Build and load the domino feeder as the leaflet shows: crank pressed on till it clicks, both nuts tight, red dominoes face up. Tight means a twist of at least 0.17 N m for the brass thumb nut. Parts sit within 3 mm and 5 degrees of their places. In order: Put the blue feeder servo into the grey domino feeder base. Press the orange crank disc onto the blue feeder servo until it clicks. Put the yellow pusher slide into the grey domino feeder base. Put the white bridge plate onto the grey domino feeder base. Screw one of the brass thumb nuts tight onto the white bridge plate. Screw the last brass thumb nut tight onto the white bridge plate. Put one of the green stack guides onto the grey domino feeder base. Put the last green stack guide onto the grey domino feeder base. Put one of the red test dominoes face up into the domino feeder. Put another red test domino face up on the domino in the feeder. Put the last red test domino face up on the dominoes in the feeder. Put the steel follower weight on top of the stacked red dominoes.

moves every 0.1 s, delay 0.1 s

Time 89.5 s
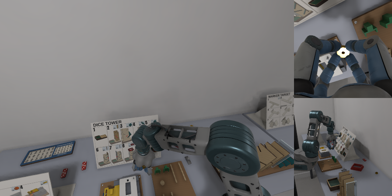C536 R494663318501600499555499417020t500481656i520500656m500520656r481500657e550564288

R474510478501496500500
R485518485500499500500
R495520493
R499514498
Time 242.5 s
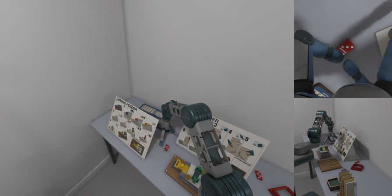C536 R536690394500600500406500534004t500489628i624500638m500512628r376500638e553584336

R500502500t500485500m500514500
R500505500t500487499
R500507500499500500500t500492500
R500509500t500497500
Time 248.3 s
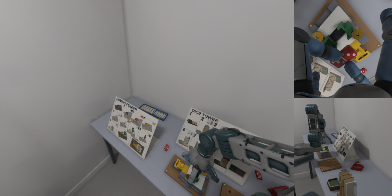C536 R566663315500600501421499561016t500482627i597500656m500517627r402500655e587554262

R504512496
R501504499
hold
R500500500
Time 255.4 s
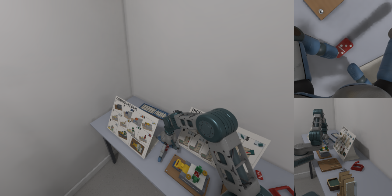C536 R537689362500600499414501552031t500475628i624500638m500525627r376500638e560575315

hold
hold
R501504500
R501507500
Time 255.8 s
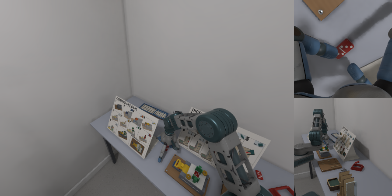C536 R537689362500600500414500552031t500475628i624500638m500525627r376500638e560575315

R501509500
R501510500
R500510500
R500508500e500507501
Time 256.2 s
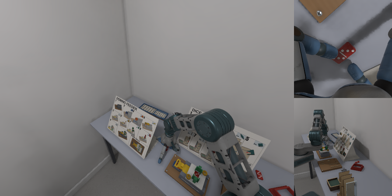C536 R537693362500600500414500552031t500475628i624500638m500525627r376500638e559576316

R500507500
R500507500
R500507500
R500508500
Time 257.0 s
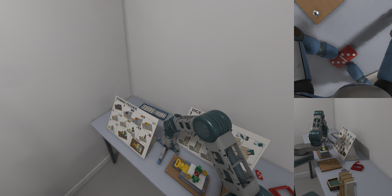C535 R537696363500600500414500552031t500475628i627500635m500525627r373500635e559579318

Rt500505500m500495500
Ri497500503
Rt500505500m500495500r503500503
Rt500505500m500495500
Rt500505500m500495500
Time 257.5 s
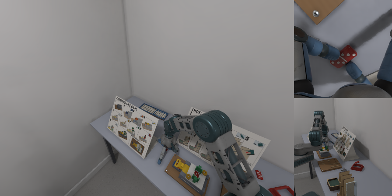C535 R537696363499600500414500552022t500480628i627500635m500521627r373500635e559579318

Rt500505500m500495501
Rt500501499m500499499r504500504
Rt500502497i495500505m500497497r506500506
Ri493500507
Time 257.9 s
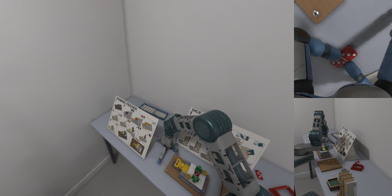C535 R537696363499600500414499552017t500483628i626500636m500518628r373500635e559579318

hold
R500505499t500501499r507500507
R500501499
R500497499
R500493499t500502499i493500507m500497498r507500507
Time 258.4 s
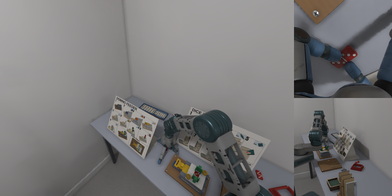C536 R537696363500600500414500552016t500483627i625500637m500518627r374500636e559579318

R500489500i493500506r507500506
R500486500i492500506r508500506
R500486500i493500506m500496498r507500505
R500490500i493500505r507500505
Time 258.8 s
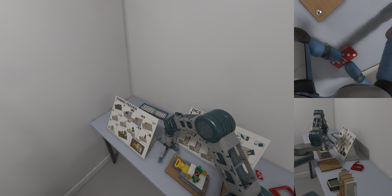C536 R537691363500600500414500552016t500483627i617500644m500518627r383500644e560576315

Ri493500505m500496497r507500505
Ri494500504r507500505
Ri495500503r507500505
R500499500
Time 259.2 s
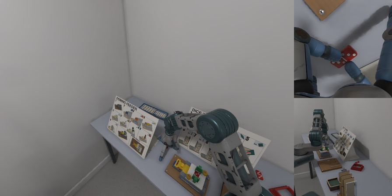C536 R537689363500600500414500552016t500483627i609500650m500518627r391500650e560575314

R500490498i497500502r502500501
R500479496i496500502r498500498
R501467490
R502460484i499500501r501500501
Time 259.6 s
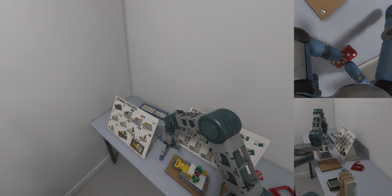C536 R537684362500600500414500552016t500483628i605500653m500518627r395500653e561572312

R506460475500502500500i498500501r506500503
R510466467499503500500r505500503
R514473461499504500500i502500499r501500500
R519480459499504500500i500500499r501500500
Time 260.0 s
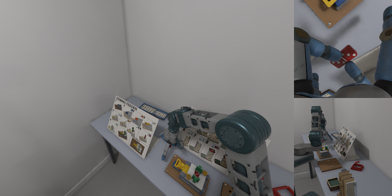C536 R539668352500600501416499554016t500483628i602500654m500518627r398500654e567563298

R524486458499504500500
R528490459499504500500i501500499r503500502
R530493460499504500500i496500502r504500502
R532496461499504500500
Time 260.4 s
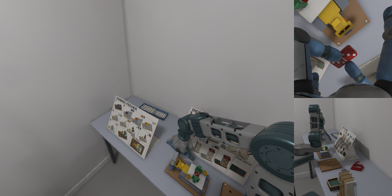C536 R549661334500600501419499559016t500483628i602500654m500518627r399500654e577556280

R534499463r501500500
R533501465499501500500i497500501r501500500
R527506472499501500500
R520512480
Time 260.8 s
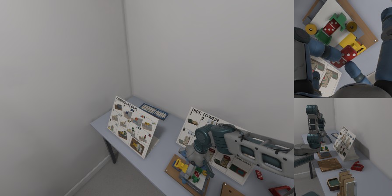C536 R563660318499600501421499562016t500483628i598500656m500518627r402500656e586554263

R513518489
R507519495
R502512498
hold
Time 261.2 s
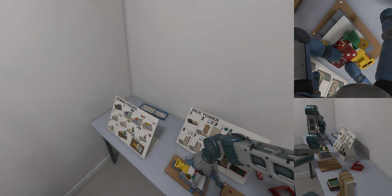C536 R569667312499600500422499562016t500483628i597500656m500518627r403500656e587554261

hold
hold
R500501501
R500502501499500500500
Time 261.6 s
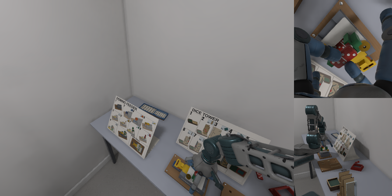C536 R569668312499600500422499562016t500483628i597500656m500518627r403500656e587554262

R500502501
R500503501
R500503500
R500503500
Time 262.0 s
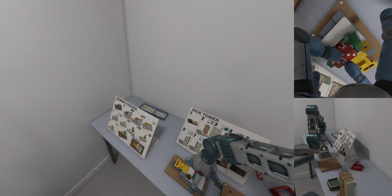C536 R569669312499600499422500562016t500483628i597500656m500518627r403500656e586554263

R500502500e498503499
R500502500
hold
hold
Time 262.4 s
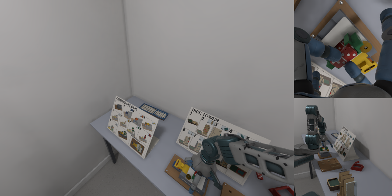C535 R569670313500600499422500562016t500483628i597500656m500518627r403500656e585555264

Rt500502499m500495496
hold
hold
hold
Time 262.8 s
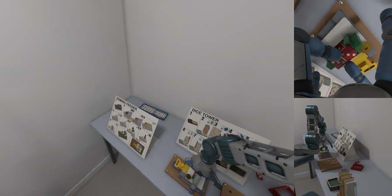C536 R569670313499600499422500562016t500483628i597500656m500517627r403500656e585555264

R500500500500500499500
R500500500499501498500
R500501500499501498500
R501503500
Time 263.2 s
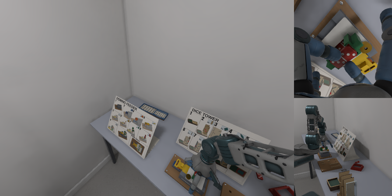C536 R569670312501600499422501562016t500483628i597500656m500517627r403500656e585555264

R501505499
R500505500
R500505500e497504501
R500505500
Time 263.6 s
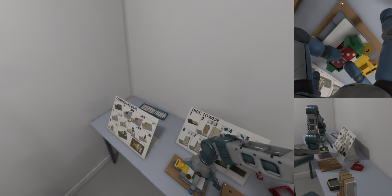C536 R569672312502600498422502563016t500483628i597500656m500517627r403500656e585555266

R500505499
R499506501
R500506501
R500505500
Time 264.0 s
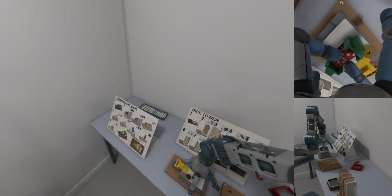C536 R569675312502600498422502563016t500483628i597500656m500517627r403500656e583557266

R500505500
R500505500
R500505500
R500505500
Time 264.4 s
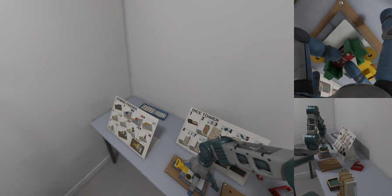C536 R569677312502600498422502563016t500483628i597500656m500517627r403500656e583557268

R500506500
R500506499
R500504500
hold
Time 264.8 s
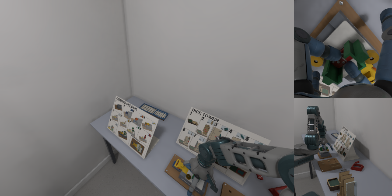C536 R569679312502600498422502563016t500483628i597500656m500517627r403500656e582558271

Rt500503497m500497497
hold
hold
Rt500501499m500498498
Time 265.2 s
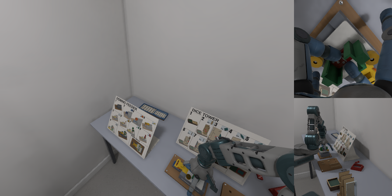C536 R569680312502600498422502563016t500483628i597500656m500518627r403500656e582558271

Rt500500501m500499500
Rt500497501m500502500
Rt500495500m500504500
Rt500492500i508500496m500507500r492500496
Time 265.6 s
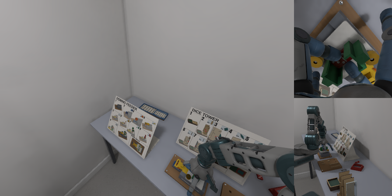C536 R569680312502600498422502563016t500482628i597500656m500518627r403500656e582558271

Rt500495499i517500490r485500492
Ri518500489r485500491
Ri517500488r486500490
R500499500i512500491r487500490
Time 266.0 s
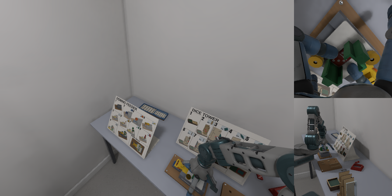C536 R569680312502600498422502563030t500475628i610500648m500524627r391500650e582558271

R500496500
R500491500i505500496
R500487500r496500497
R501482499
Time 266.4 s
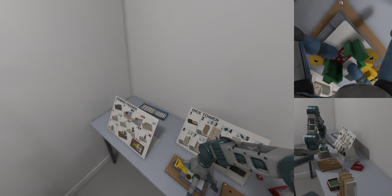C536 R569678312502600498422502563030t500475627i622500640m500525627r379500640e583557269

R502477499
R507472497
R515467493
R528467487
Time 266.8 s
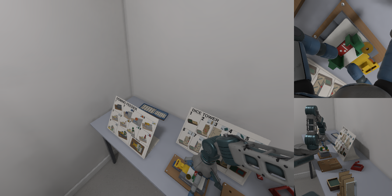C536 R571668312502600499422502563030t500475627i624500638m500525627r376500638e586555261

R542474480
R551483476
R556489473
R558492472
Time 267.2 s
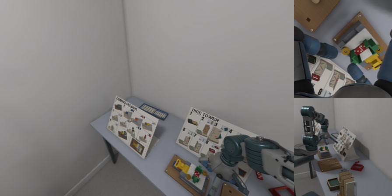C536 R587657304501600499422501563030t500475627i624500638m500525627r376500638e590554244

R558494472
R560497474
R561500478
R562504482500499499500
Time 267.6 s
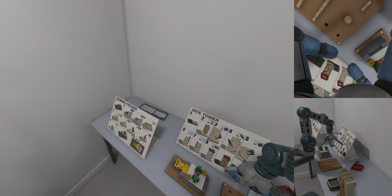C536 R612654293501600499422501563030t500475627i624500638m500525627r376500638e588554235

R564507488500496499500
R564511494500494499500e529508521
R563515501500493499500e536512524
R560520509500492499500e540516528
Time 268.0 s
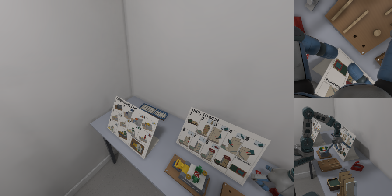C536 R638656287500600499419501558030t500475627i624500638m500525627r376500638e596555241

R556524518501492499500
R551528527501492499500
R546531533501493499500
R539533538500494499500
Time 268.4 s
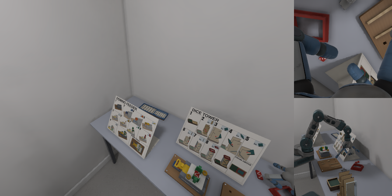C536 R662666294499600500412499548030t500475627i624500638m500525627r376500638e615563255

R531534540500495499500
R518533538
R502530533501499498500
R491525527
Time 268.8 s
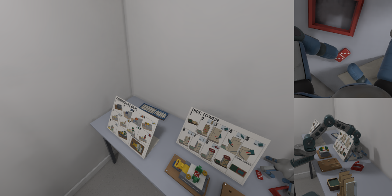C536 R675680309498600499409499542030t500475627i624500638m500525627r376500638e628577271

R487520521
R489514513
R494507505
hold
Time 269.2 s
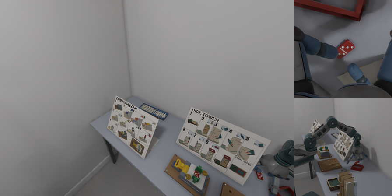C536 R671688318500600500409500542030t500475627i624500638m500525627r376500638e628581278

hold
hold
R500503500
R501507500
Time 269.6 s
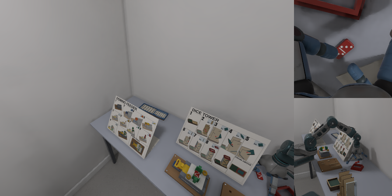C536 R671689318500600500409500542030t500475627i624500638m500525627r376500638e628581279

R501510501
R501510501
R500509500
R500508500
